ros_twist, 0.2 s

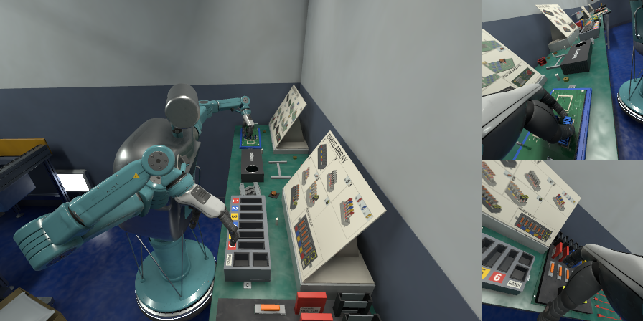R 339 -419 241, 0 0 -100, 94 -35 0, 96, tips 15 -12 123, 21 106 124, 4 106 125. L 394 570 34, -24 -20 -95, -66 75 1, 7, tips 16 -31 124, 15 -62 125, 7 -44 68. Base. Camera 440 -841 701, -5 86 -52, 100 4 -3

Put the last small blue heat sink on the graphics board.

right_twist: {linear: {x: 0.000, y: 0.000, z: 0.000}, angular: {x: 0.00, y: 0.00, z: 0.00}}
right_gripper: {position: 0.096}
right_thumb: {thumb_x: 0.000, thumb_y: 0.000, thumb_z: 0.000}
right_index: {index_x: 0.000, index_y: 0.000, index_z: 0.000}
right_middle: {middle_x: 0.000, middle_y: 0.000, middle_z: 0.000}
left_twist: {linear: {x: 0.000, y: 0.000, z: -0.008}, angular: {x: 0.00, y: 0.00, z: 0.00}}
left_gripper: {position: 0.004}
left_thumb: {thumb_x: -0.002, thumb_y: 0.008, thumb_z: 0.004}
left_index: {index_x: -0.002, index_y: -0.006, index_z: 0.004}
left_middle: {middle_x: 0.000, middle_y: 0.000, middle_z: 0.000}
cmd_vel: {linear: {x: 0.000, y: 0.000}, angular: {z: 0.00}}
